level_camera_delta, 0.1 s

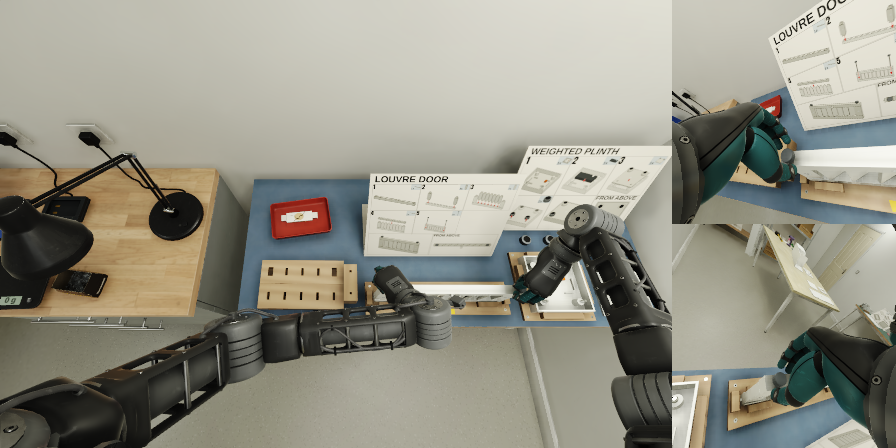R 485 756 143, -1 100 1, -57 0 -82, 32, tips 15 23 125, 23 70 125, 6 70 125, -10 40 66. L 138 756 143, 0 100 0, 47 0 -88, 32, tips 15 -23 125, 24 -70 125, 6 -70 125, -10 -40 66. Base. Head 16 67. Camera 1734, 0 92 39, 100 0 0

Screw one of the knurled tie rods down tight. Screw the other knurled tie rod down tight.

R500506500500500499499t500500500i500499500m499500500r500500501 L500506500500500500499t500500500i499501500m499500500 B500500500
